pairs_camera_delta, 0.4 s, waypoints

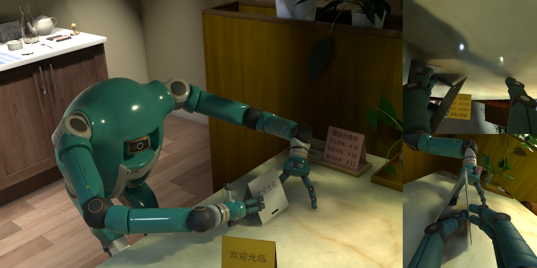R 176 212 1589, 76 -13 63, 62 -11 -77, 0, tips 0 -9 145, 12 5 146, -12 6 146. L 297 221 1682, -20 94 -27, 95 11 -31, 126, tips 0 75 145, 12 -74 147, -12 -74 147. Base. Camera 1687, -7 -91 -41

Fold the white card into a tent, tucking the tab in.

R: position x=-1 y=+3 z=+2 rotation rx=+2.2 ry=-1.2 rz=+2.3 thumb thumb_x=+0 thumb_y=+9 thumb_z=-4 index index_x=+0 index_y=-5 index_z=-2 middle middle_x=+0 middle_y=-8 middle_z=-4 | L: position x=+2 y=+6 z=+3 rotation rx=+0.0 ry=+0.8 rz=-1.3 grip=-9 thumb thumb_x=+0 thumb_y=-1 thumb_z=+1 index index_x=+0 index_y=+12 index_z=+4 middle middle_x=+0 middle_y=+0 middle_z=+0 | base forward=+0 left=+0 turn_left=+0.0
